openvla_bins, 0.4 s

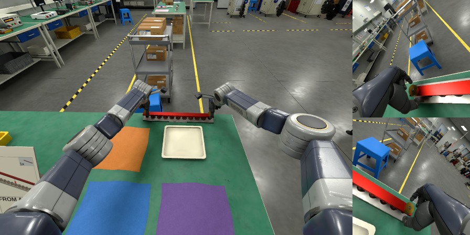R 189 -26 838, 0 73 68, 9 -68 73, 28, tips 15 17 124, 15 76 126, 7 43 74, -10 40 66, -22 39 59. L -167 -37 851, 0 73 68, 37 64 -68, 27, tips 15 -17 124, 15 -76 126, 6 -43 74, -10 -40 66, -22 -39 59. Base. Head 0 43. Camera 610, 0 -73 -68

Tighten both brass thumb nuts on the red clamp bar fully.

128 128 128 128 127 127 57 128 132 128 128 124 128 128 128 128 128 128 128 128 128 128 128 128 128 128 128 128 55 128 124 128 128 132 128 128 128 128 128 128 128 128 128 128 128 128 128 128 128
